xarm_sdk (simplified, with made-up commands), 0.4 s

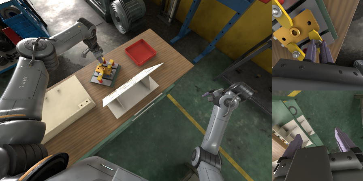R 542 -360 126, 0 0 -100, -74 -67 0, 94. L 591 473 99, -1 0 -100, 56 83 -1, 16. Base. Camera 212 21 774, 34 13 -93, 37 -93 0
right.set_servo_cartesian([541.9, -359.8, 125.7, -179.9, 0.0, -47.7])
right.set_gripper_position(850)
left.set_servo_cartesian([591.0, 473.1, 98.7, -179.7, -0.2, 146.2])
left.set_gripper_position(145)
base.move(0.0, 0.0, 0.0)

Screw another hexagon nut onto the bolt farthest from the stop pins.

right.set_servo_cartesian([541.9, -359.9, 126.0, -179.9, 0.0, -47.7])
left.set_servo_cartesian([591.4, 473.2, 98.6, -179.9, 0.0, 93.1])
left.set_gripper_position(1)
